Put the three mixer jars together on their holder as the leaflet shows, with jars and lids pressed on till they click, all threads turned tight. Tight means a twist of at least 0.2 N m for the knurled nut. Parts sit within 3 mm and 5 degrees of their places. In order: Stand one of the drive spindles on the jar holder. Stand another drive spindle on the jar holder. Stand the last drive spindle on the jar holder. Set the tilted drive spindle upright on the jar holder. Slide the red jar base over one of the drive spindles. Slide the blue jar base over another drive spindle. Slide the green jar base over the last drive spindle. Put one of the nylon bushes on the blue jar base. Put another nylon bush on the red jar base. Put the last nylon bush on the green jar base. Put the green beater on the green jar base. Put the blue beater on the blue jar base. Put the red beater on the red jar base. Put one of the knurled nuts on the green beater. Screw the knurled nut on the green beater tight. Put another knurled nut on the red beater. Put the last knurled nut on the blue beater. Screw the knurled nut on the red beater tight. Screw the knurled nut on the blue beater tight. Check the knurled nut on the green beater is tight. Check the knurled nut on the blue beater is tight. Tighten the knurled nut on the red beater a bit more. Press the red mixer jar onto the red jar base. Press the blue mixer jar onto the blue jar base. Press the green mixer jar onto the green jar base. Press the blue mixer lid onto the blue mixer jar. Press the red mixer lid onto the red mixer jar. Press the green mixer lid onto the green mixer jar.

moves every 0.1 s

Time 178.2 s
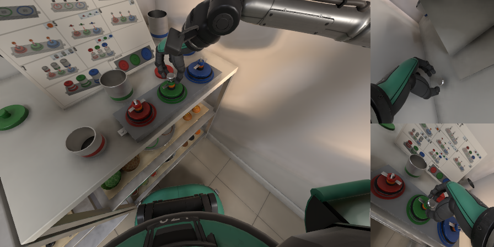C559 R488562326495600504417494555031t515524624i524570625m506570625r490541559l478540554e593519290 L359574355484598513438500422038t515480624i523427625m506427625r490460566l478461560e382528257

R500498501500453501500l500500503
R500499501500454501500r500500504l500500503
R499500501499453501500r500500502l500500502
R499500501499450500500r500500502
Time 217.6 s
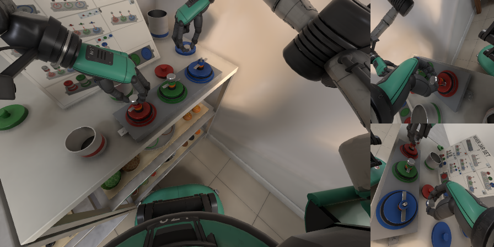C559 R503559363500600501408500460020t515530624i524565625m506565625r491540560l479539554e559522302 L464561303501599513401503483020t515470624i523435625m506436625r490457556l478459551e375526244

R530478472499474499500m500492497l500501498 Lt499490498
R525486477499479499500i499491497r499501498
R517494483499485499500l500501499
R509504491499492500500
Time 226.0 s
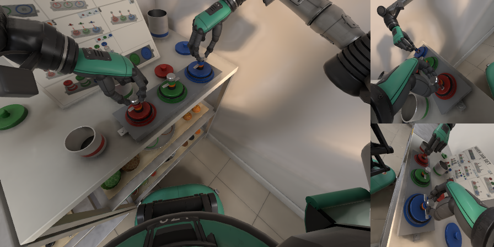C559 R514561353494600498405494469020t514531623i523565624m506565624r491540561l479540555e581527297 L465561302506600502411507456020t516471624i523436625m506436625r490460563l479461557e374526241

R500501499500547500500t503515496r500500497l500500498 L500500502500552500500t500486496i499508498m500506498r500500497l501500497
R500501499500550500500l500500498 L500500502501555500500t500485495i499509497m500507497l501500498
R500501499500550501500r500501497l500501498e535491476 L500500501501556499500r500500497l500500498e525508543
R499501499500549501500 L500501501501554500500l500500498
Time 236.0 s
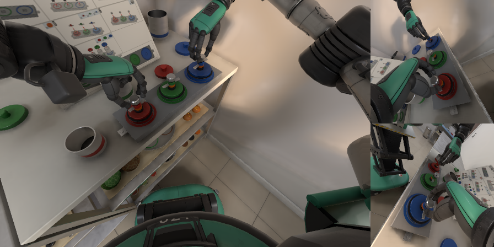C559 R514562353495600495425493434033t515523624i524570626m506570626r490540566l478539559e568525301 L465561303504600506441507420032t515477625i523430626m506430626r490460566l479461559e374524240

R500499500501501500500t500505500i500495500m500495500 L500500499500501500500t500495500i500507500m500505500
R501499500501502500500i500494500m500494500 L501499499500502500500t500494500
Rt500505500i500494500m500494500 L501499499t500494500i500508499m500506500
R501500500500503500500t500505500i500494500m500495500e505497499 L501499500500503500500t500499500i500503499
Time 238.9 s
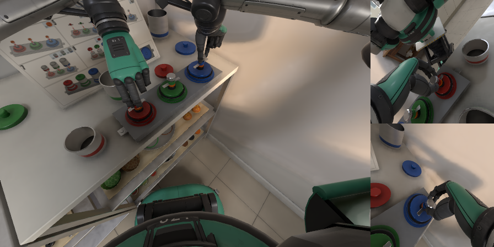C559 R515561352503600508533491594021t515528624i524565626m506563625r490542556l478542551e586516294 L465561303502600493461507592021t515472624i524436625m506436625r490458556l478458551e399528274

R501500500500498500500t500498500i499502500m500502500 L500500500500497500500t500502500i500498500m500499500
R500500500500492500500t500498500i500502500m500502500 L500500500500493500500t500502499i500498500m500498500
R500500500500483500500t500495500i500506500m500506500r500500501l500499501 L500500500500485500500t500505500i500494500m500495500r500500502l500501501
R501499500500470500500i500505500r500499504e527503484 L500499500500472500500t500503500m500494500
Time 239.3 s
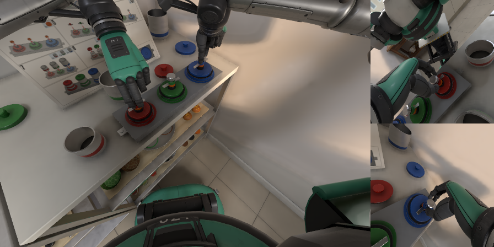C559 R515562352502600509521491597027t515525624i524568626m506566625r490542556l478542551e589517292 L465562303503600494450507587027t515475624i524433626m506433625r490458557l478459551e397528272

R501499499500458500500t500498500i500503500l501498505 L500499499500462500500i499497500m500496500r500501505l501502505
R501498499500452500500r500499507l501499504 L499499499500455499500m500499501l501501503e467499466
R500499499500450500500i500499500l501499506 L499499499500453499500l501502504
R500499501500451500500r499500504e517506486 L499499499500454499500r500500502l501501503
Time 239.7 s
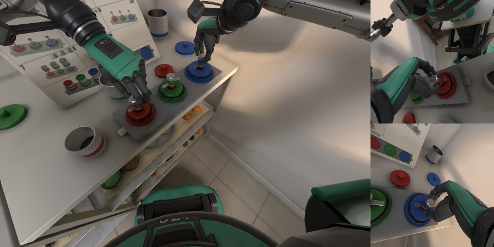C559 R515562352498600507457492590033t515523624i524571626m506570625r491540563l479540556e601520284 L465561303505600497410506542032t515476624i524429626m506429625r490459561l479461555e384528260

R500499502500453501500l500499503 L500499499500456499500r500500502
R500498502500455501500r500500502 L500499499500457499500r500500502l500500502
R500499501500455500500l500500501 L500499499500458499500r500500502
R500499501500454500500r500500501 L500499499500458499500r500500502l500500501e488490472
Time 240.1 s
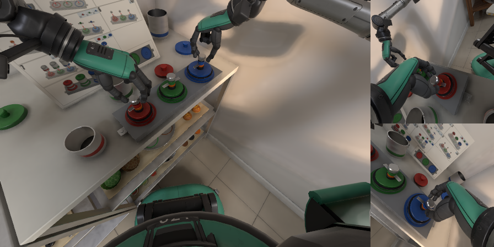C559 R515561352494600505415493551032t515523624i524570626m506570625r490540566l479539559e601523284 L465561303506600501401506487032t515476624i523429626m506430626r490459564l479461558e376526245

R499499502500451500500 L500500499500456500500r500500502l500500501
R499499502500448500500 L501500499500456500500
R499500501500447499500 L501500499500464499500
R499500501500450499500 L500499500500474499500
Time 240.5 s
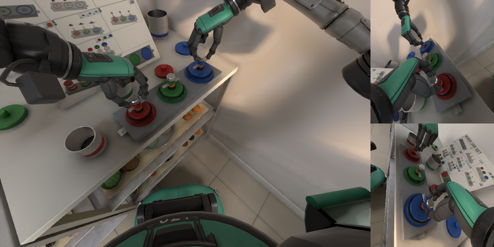C559 R514562353493600499404493473032t515523624i524570626m506570625r490540566l479539560e585527295 L465561303505600505431507428032t515476624i523429626m506430626r490459566l479462559e373523240

R499500500500459499500 L500499500500486500500
R499499500500471499500 L500499500500495500500
R500499500500485499500
hold
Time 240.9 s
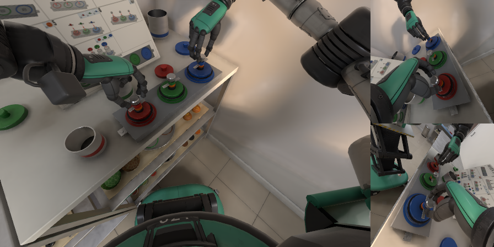C559 R514561353494600496425493434032t515523624i524570626m506570625r490540566l479539560e569525301 L465561303504600506440507420032t515476624i523429626m506430626r490459566l479461559e374523240

hold
hold
R501500499500501499500t500504500i500495500m501497500 L500500499500501500500t500497500i500504500m500504500
R501500499500502499500t500505500i500493500m501495500 L500500499500502500500t500495500i500506500m500506500
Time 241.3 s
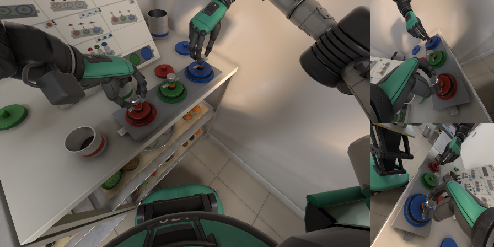C559 R514561353495600496425494435028t515525624i524568626m506568625r490540566l479539560e569525301 L465561303504600506439507421028t515475624i523432626m506432626r490459566l479461559e374523240

Rt500505500i500493499m500495500 Lm500506500
R500500500500503500500t500505500i500495499m500495500 L500500499500503500500t500496500i500506500m500506500
R500500499500511500500t500501500i500498500m500499500e517499496 L500500500500513500500t500497499i500502499m500502499
R500500499500522500500t500506498i499496499m500498499r500500499l500500499 L500501500500525500500t500490497i499504498m500504497r500500498l500499498
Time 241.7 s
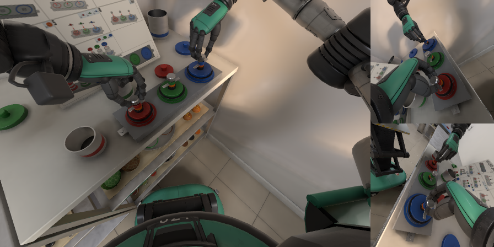C559 R514562353495600496420494440022t515527625i524564626m506564626r490540566l479539560e572525300 L465561303505600505433507426022t516473624i524436626m506437626r490459566l479461559e373523240

R501501500500532500500t501513496i499493498m500495498r500500497l501500497 L500501500500536501500t501483495i499507497m500506496r500500497l501500497
R501501500501538501500t503519494i498490497m499492497 L500500501500543500500i499508498m500507497l501499497e505503513
R501501499501544501500r500500497l501501497 L500501501500549500500t500484496i499509498r500500497l501499497
R501501499500549500500i498489497m499492497r500500497e544495473 L500501501501554500500m500507498r500500497
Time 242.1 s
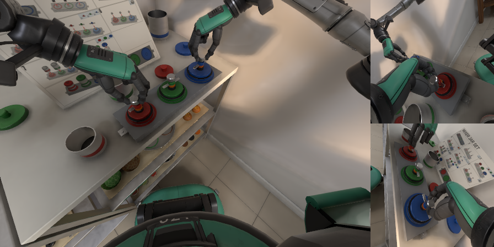C559 R514562353494600500400494499019t515530624i524563626m506564625r490540562l479540556e590527292 L465562303506600501401506487019t516470624i524436625m506437624r490459562l479460555e375525245

R501501499500550500500m500492497l500500498 L500501501501556500500t500484495l500500498
R501501499501549501500r500500497l500500498 L500501501500555500500m500508497r499500497l500500498e528505545
R501501499501548501500 L501501501500553501500
R501501499500547501500r500501497l500501498 L501501501500551501500r500499497l500499498
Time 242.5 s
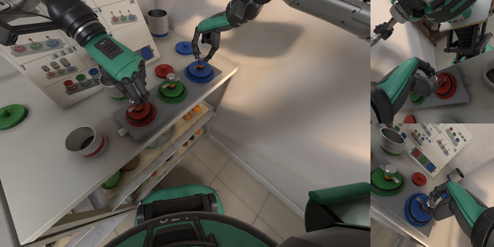C559 R515562352495600505423493564019t515530624i524563626m506564625r490540559l479540554e602522283 L465562303506600496421507561019t516470624i524436625m506437625r490459559l479460553e386528262

R501501499500547500500 L501501500500548501500e535499536
R501501499500549499500e490488508 L500501500500540501500
R501501500500551499500r500501498l500501498 L500501500500531501500r500499499l500499499
R500501501500551499500 L500501500500517501500
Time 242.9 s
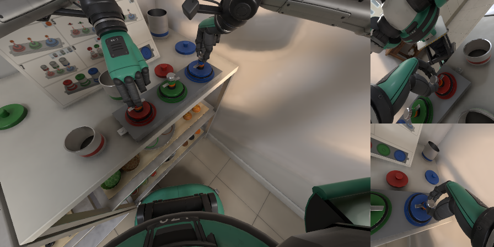C559 R515561352499600507483493598019t515530624i524563626m506563625r490541557l478541552e599518285 L465561303504600493462508592019t516470624i524436625m506437625r490458557l478459551e398527274

R500501501501549499500e466492523
R500501500501540499500r499501499 Lr499499499
R501501500500528499500 L500501500501500501500
R501501500499515499500t503515496i498490497m500494498
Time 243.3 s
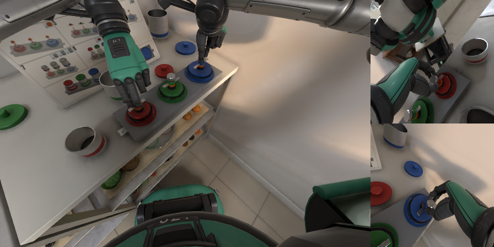C559 R515562352502600508533492594019t515529624i524563626m506563625r490542556l478542551e587516293 L465562303503600494464507593019t516470624i524436625m506437625r490457556l478458551e400527275

Rt503517495i498489496m500493497r500501500 L500500500
hold
hold
R501501500500499499500t502513497i499492498m500495498 L500501500500499500500t500489497i499506498m500505498
R500500500501497499500t500504499i500498499m500499499 L500501500500498500500t500497499i500502499m500502499
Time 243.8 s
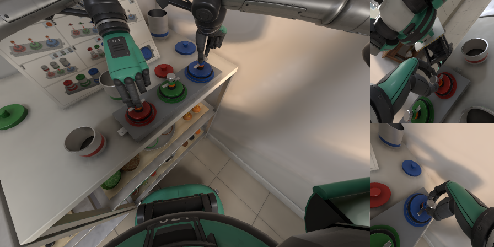C559 R515562352503600508534492594019t516529624i524563625m506563625r490543556l478542551e586516294 L465562303503600494463507593019t516470624i524436625m506437625r490457556l478458551e400527275

Rt500499500i500501500m500501500 Lt500501500i500499500m500499500
R500500500500498499500t500499500i499501500m500501500 L500500500500498500500t500501500i500499500m500499500
R500500501499492500500t500498500i499501500m500502500 L500500500500493500500t500502500i500498500m500498500
R501500500500483500500t500498500i500502500m500503500 L499500500500484500500t500502500i500497500m500498500
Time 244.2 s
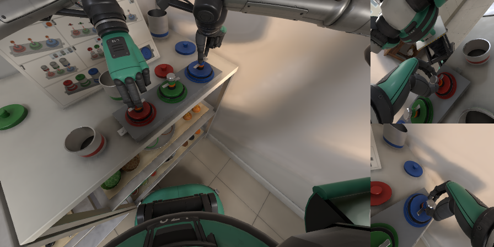C559 R515562352503600508528492596023t516527624i524565626m506565625r490543556l478542551e587516293 L465562303503600494458507591023t515472624i524434625m506435625r490457556l478458551e399527274

R501500499500470500500t500495500i500506500m500505500r500499502l500499501e527502484 L499500500500472500500t500504500i500496500m500496500
R501499499500458500500i500506499r500498503l500499504 L500499499500461500500t500503500
R501498500500452500500t500498500i500503499r500497504l500499503 L500498499500455500500r500501502l500501501e467497466
R501499500500450500500r500499506l501499505 L499499499500452499500m500499500r500502504l501503503
